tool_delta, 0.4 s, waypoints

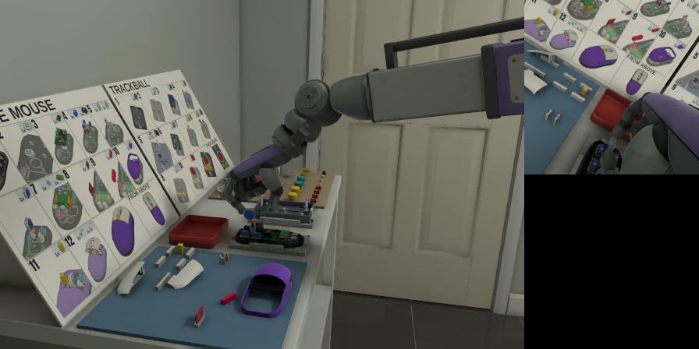R -19 317 794, -2 99 -16, -96 2 26, 2, tips 18 31 104, 18 64 105, 7 33 70, -8 29 64, -17 31 56. Base. Camera 371, 0 29 96, 100 -1 0

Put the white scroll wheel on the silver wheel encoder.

R487497507500513501498t501504498i500496498m500500500r500500499l501500500 B500500500
